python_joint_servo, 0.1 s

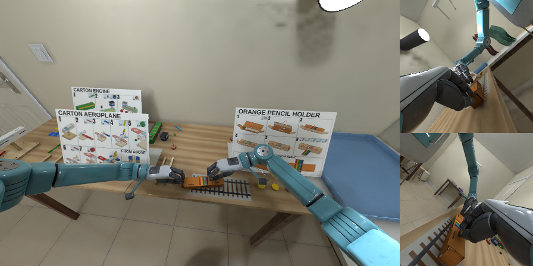R joints 44 25 -44 78 105 -68 -79, 462 -37 54, -6 49 -87, -11 86 50, 2, tips 15 38 124, 21 55 125, 4 55 125. L joints 75 47 -113 84 15 43 42, 446 104 41, 8 -65 -76, -8 75 -65, 3, tips 15 -38 124, 21 -55 125, 4 -56 125. Torso joints 287. Base. Head 3 41. Camera 160 4 570, 75 4 -66, 5 -100 0
right.servo_j([0.764, 0.439, -0.765, 1.356, 1.833, -1.186, -1.377])
right.gripper.move(0.002)
right.move_thumb(0.015, 0.038, 0.124)
right.move_index(0.021, 0.055, 0.125)
right.move_middle(0.004, 0.055, 0.125)
left.servo_j([1.310, 0.815, -1.972, 1.469, 0.260, 0.744, 0.734])
left.gripper.move(0.003)
left.move_thumb(0.015, -0.038, 0.124)
left.move_index(0.021, -0.055, 0.125)
left.move_middle(0.004, -0.056, 0.125)
torso.move(0.287)
base.move(0.000, 0.000, 0.000)
head.move(0.050, 0.720)

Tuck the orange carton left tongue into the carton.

right.servo_j([0.762, 0.436, -0.766, 1.349, 1.833, -1.186, -1.383])
right.gripper.move(0.007)
right.move_thumb(0.014, 0.033, 0.126)
left.servo_j([1.288, 0.803, -1.948, 1.459, 0.278, 0.762, 0.718])
left.move_index(0.022, -0.055, 0.125)
left.move_middle(0.004, -0.055, 0.125)
